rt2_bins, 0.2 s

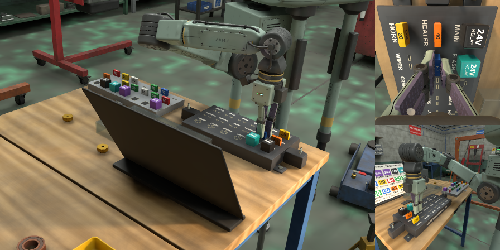R 379 358 919, 1 1 -100, 93 37 1, 8. Base. Camera 1104 1175 1487, -45 -76 -47, -87 49 5

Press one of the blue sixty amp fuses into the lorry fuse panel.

0 128 128 123 128 128 128 255 128 128 128
